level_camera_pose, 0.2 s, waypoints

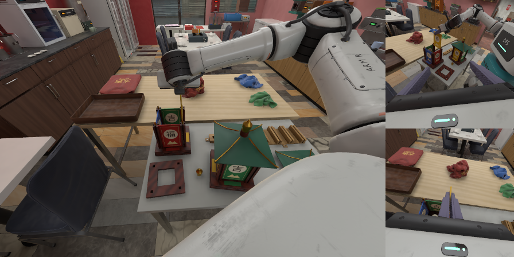R -52 280 522, -6 61 79, 100 0 7, 4. L -383 172 86, 73 44 52, 66 -29 -69, 128. Base. Head -32 45. Camera 607, 0 71 71, 100 0 0
R487570380494561579600500507004 L404543272573544552566471431128 B500500500 E500500

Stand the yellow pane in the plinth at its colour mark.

R487573380494561579600500507000 E501500
